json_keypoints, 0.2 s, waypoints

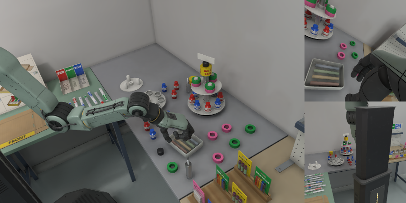R 507 -477 142, 0 1 -100, 84 -55 0, 44, tips 19 25 148, 31 87 150, 8 88 150, -13 48 80. Base. Camera 42 -989 893, 46 63 -62, 73 -67 -14
{"arm": {"points": [507.5, -478.1, 262.2, 480.7, -459.6, 142.4, 534.2, -494.4, 142.0], "thumb": [19.4, 24.6, 148.3], "index": [31.0, 87.4, 150.0], "middle": [8.2, 87.6, 149.5], "ring": [-13.3, 48.2, 79.6]}, "base": [0.0, 0.0, 0.000]}

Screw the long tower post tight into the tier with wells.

{"arm": {"points": [486.8, -526.8, 265.5, 461.5, -507.0, 145.5, 512.0, -546.7, 145.4], "thumb": [19.5, 24.4, 148.2], "index": [30.6, 87.9, 149.6], "middle": [8.2, 87.7, 149.5], "ring": [-13.6, 48.5, 79.6]}, "base": [0.1, 0.0, 0.000]}
